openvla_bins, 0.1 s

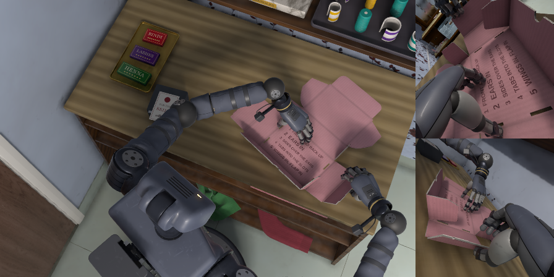R 458 148 1718, -16 -5 99, -40 -91 -11, 33, tips 14 22 124, 21 70 126, 4 70 125, -12 71 122, -27 72 109. L 300 -19 1874, 6 38 92, -77 -57 29, 92, tips 15 8 124, 21 -97 126, 4 -103 124, -12 -99 122, -28 -99 105. Base. Camera 1749, -4 -38 -92

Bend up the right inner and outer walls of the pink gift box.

118 121 122 128 128 128 83 128 128 128 128 128 128 128 128 128 128 128 128 128 128 128 128 128 128 128 128 128 205 128 128 128 128 128 128 128 128 128 128 128 128 128 128 128 128 128 128
